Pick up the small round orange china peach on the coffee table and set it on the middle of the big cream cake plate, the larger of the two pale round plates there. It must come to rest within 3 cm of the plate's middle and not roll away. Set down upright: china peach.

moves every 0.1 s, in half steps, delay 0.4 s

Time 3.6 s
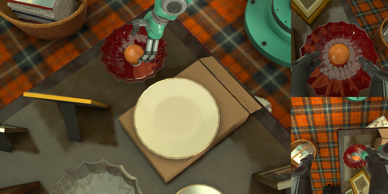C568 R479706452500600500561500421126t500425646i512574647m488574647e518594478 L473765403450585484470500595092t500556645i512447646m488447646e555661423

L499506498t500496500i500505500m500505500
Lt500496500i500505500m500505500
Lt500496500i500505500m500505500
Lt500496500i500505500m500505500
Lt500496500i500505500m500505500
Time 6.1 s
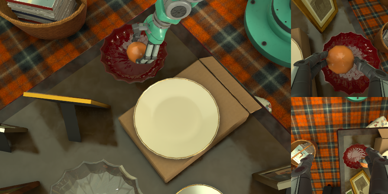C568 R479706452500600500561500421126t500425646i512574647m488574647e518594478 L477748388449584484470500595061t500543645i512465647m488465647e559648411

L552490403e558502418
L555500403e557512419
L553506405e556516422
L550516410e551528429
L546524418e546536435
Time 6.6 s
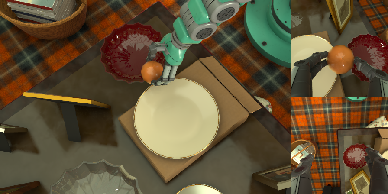C568 R479706452500600500561500421126t500425646i512574647m488574647e518594478 L491742364449585484470500595061t500543645i512465647m488465647e572642391

L536532438e535540451
L525536456e525542466
L513532475e513534480
L506524488e506524491
L503516498e502514499
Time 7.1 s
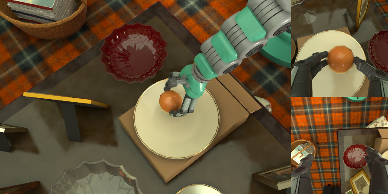C568 R479706452500600500561500421126t500425646i512574647m488574647e518594478 L502746343450585484470500595061t500543645i512465647m488465647e582647376

Le500506500
hold
hold
L500502500
L500506500
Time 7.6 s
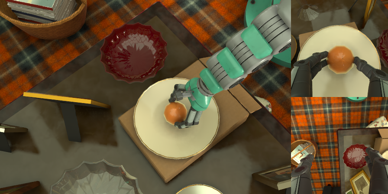C568 R479706452500600500561500421126t500425646i512574647m488574647e518594478 L505752339449585484470500595061t500543645i512465647m488465647e586655371

L500508500
L500508500
L500506500
L500506500
L500506500
L500506500
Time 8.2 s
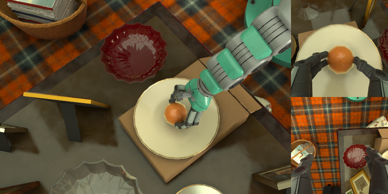C568 R479706452500600500561500421126t500425646i512574647m488574647e518594478 L505753339449585484470500595061t500543645i512465647m488465647e586656371

L500500500
hold
hold
hold
hold
L500500500
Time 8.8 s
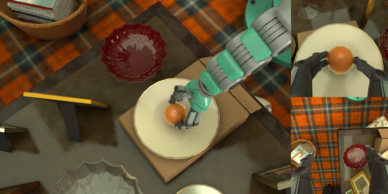C568 R479706452500600500561500421126t500425646i512574647m488574647e518594478 L505754339449585484470500595061t500543645i512465647m488465647e586657371

Lt500482498i500514498m500513498
L500502500t500496500i500503500m500503500
Lt500501500i500499500m500499500
Lt500501500i500499500m500499500
Lt500502500i500498500m500498500
Lt500502500i500498500m500498500
Lt500506500i500490500m500490500
Lt500511500i500485500m500485500
L500498500t500514500i500482500m500482500
L504492502t500511500i500487499m500486499
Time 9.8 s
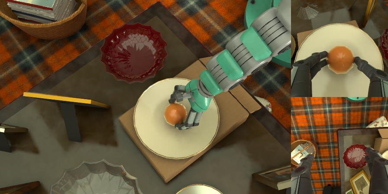C568 R479706452500600500561500421126t500425646i512574647m488574647e518594478 L505754339449585484470500595066t500546645i512463647m488463647e586657371

L510482503t500505500
L516468505t500501500
L520456507t500499500m500499500
L522436506i500499500
L524428505
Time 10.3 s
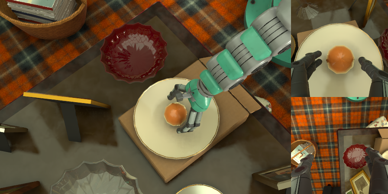C568 R479706452500600500561500421126t500425646i512574647m488574647e518594478 L505753339449585484470500595099t500560646i512444647m488444647e586655371

L522428506
L515432504
L508448504502500499500
L501466502
L500484500
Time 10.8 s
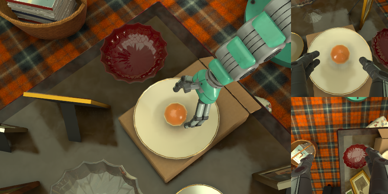C568 R479706452500600500561500421126t500425646i512574647m488574647e518594478 L510741340449584483470500595100t500559646i512442646m488442646e590642373

hold
hold
L500502500
hold
hold
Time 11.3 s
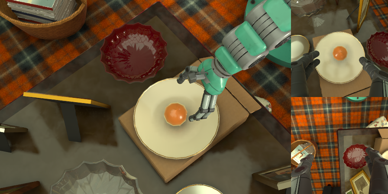C568 R479706452500600500561500421126t500425646i512574647m488574647e518594478 L512729341449585484469500595100t500559646i512442646m488442646e594633375

hold
hold
hold
hold
hold
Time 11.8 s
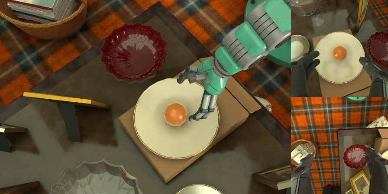C568 R479706452500600500561500421126t500425646i512574647m488574647e518594478 L512729341449585484469500595100t500559646i512442646m488442646e594633374

hold
hold
hold
hold
hold
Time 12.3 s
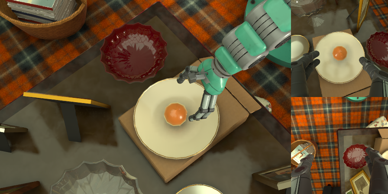C568 R479706452500600500561500421126t500425646i512574647m488574647e518594478 L512729341449585484469500595100t500559646i512442646m488442646e594633374

done
